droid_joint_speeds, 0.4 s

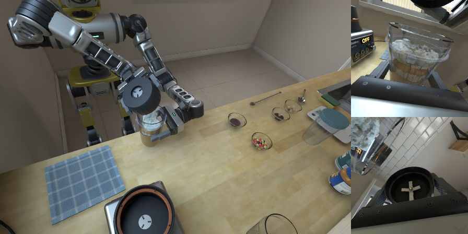R joints 125 -16 -130 93 -149 91 -13, 551 80 268, 98 -6 18, -5 83 55, 105. L joints 43 16 -8 66 100 -91 107, 545 100 104, 2 -99 -14, -100 -2 0, 86. Torso joints 422. Camera 929 -54 633, -56 38 -74, 45 89 12

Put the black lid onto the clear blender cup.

[-0.15, -0.12, -0.18, 0.04, -0.11, 0.29, -0.82, 0.14, 0.08, -0.14, -0.14, -0.21, 0.02, -0.17, -0.17, 0.31, 0.000]
